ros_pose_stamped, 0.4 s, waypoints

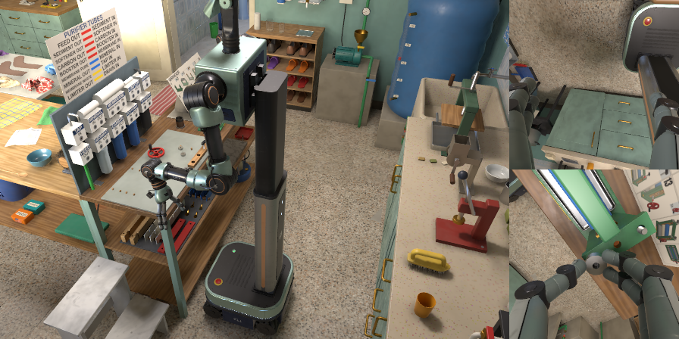R 399 -716 230, 1 0 -100, 88 -48 1, 18, tips 0 -18 146, 12 17 146, -12 18 147. L 224 312 77, -36 17 -92, -5 -99 -16, 126, tips 0 75 145, 12 -74 147, -12 -74 147. Base. Camera -515 1336 1293, 26 -74 -62, -94 -33 -1
right_pose: {position: {x: 0.3992, y: -0.7158, z: 0.2296}, orientation: {x: 0.859, y: 0.512, z: 0.002, w: 0.001}}
right_gripper: {position: 0.0179}
right_thumb: {thumb_x: 0.0000, thumb_y: -0.0177, thumb_z: 0.1457}
right_index: {index_x: 0.0115, index_y: 0.0169, index_z: 0.1463}
right_middle: {middle_x: -0.0115, middle_y: 0.0177, middle_z: 0.1472}
left_pose: {position: {x: 0.2238, y: 0.3116, z: 0.0766}, orientation: {x: -0.979, y: 0.011, z: 0.186, w: 0.083}}
left_gripper: {position: 0.1261}
left_thumb: {thumb_x: 0.0000, thumb_y: 0.0751, thumb_z: 0.1454}
left_index: {index_x: 0.0115, index_y: -0.0741, index_z: 0.1465}
left_middle: {middle_x: -0.0115, middle_y: -0.0741, middle_z: 0.1465}
base: {forward: 0.0000, left: 0.0000, turn_left: 0.000}

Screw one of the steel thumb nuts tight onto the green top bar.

right_pose: {position: {x: 0.3997, y: -0.7158, z: 0.2279}, orientation: {x: 0.998, y: 0.070, z: 0.002, w: 0.000}}
right_gripper: {position: 0.0031}
right_thumb: {thumb_x: 0.0000, thumb_y: -0.0160, thumb_z: 0.1457}
right_index: {index_x: 0.0115, index_y: 0.0147, index_z: 0.1465}
right_middle: {middle_x: -0.0115, middle_y: 0.0128, middle_z: 0.1452}
left_pose: {position: {x: 0.2235, y: 0.3115, z: 0.0768}, orientation: {x: -0.979, y: 0.011, z: 0.186, w: 0.084}}
base: {forward: 0.0001, left: -0.0001, turn_left: 0.000}
